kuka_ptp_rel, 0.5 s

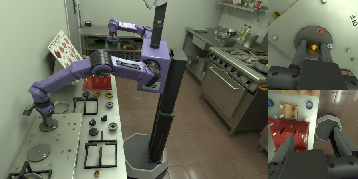R joints 155 84 43 124 60 125 -126, 386 -350 247, 0 0 -100, -87 -50 0, 94. L joints 122 32 12 68 -15 -67 -105, 587 425 86, 0 0 -100, -86 51 0, 33. Torso joints 794. Base. Camera 122 1042 771, 2 -84 -55, -99 -9 9

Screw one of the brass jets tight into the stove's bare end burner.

R: PTP_REL {A1 -0.03, A2 0.01, A3 -0.02, A4 -0.05, A5 -0.01, A6 -0.03, A7 -0.04}
L: PTP_REL {A1 0.70, A2 -4.29, A3 -6.25, A4 -0.22, A5 8.08, A6 1.96, A7 25.68}
